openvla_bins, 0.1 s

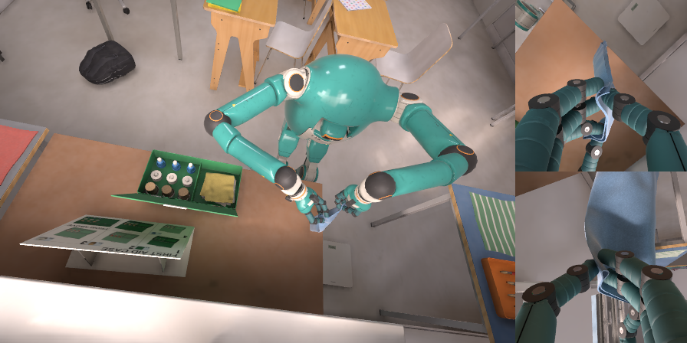R 230 163 847, 62 61 49, 41 -79 46, 0, tips 0 -10 147, 12 5 148, -12 7 148. L 301 120 835, -7 36 93, 54 80 -27, 0, tips 0 9 146, 12 -5 147, -12 -6 148. Base. Camera 1028, 18 -43 -89

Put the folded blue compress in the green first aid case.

128 128 128 128 126 129 1 128 128 128 128 128 128 128 128 128 128 128 128 128 128 129 1 128 128 128 128 128 128 128 128 128 128 128 128
